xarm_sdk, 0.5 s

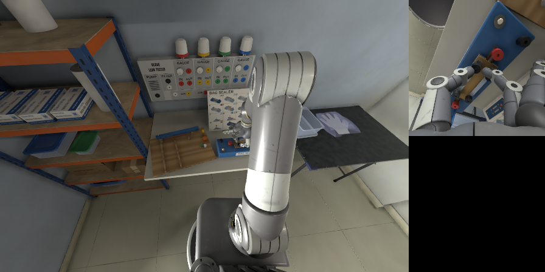R 536 -60 953, 1 0 -100, 79 61 0, 16, tips 0 -18 173, 30 120 161, 0 22 178, -30 121 160. Base. Camera 15 158 1683, 61 1 -79, 2 -100 0
arm.set_servo_cartesian([536.1, -59.7, 953.3, 179.7, 0.5, 127.8])
arm.set_gripper_position(91)
arm.move_thumb(0.0, -18.0, 173.2)
arm.move_index(30.3, 119.8, 161.4)
arm.move_middle(0.0, 21.6, 177.7)
arm.move_ring(-30.3, 120.8, 160.1)
base.move(0.0, 0.0, 0.0)

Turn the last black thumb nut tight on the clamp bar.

arm.set_servo_cartesian([534.3, -59.5, 949.3, 179.6, -0.1, 129.3])
arm.set_gripper_position(180)
arm.move_thumb(0.0, -29.3, 176.0)
arm.move_index(30.3, 125.1, 156.9)
arm.move_middle(0.0, 26.5, 178.3)
arm.move_ring(-30.3, 124.8, 156.4)
base.move(-0.1, 0.0, 0.0)
